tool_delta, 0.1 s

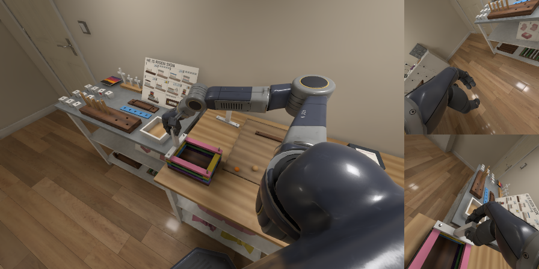R -124 463 459, -2 100 3, -86 -3 50, 11, tips 15 31 124, 25 56 126, 6 58 125, -10 43 56, -22 42 51. L -538 401 -21, 0 100 0, 70 0 -72, 32, tips 15 -23 124, 23 -70 125, 7 -70 125, -10 -40 66, -22 -39 59. Base. Head -34 46. Camera 651, 0 72 69, 100 0 0

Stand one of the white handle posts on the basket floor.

R500499501500500500505t500497500i500503500m500504500r500499500l501499501 L500500500500500500501t500500500i500500500m500500500r500500500l501500499 B500500500
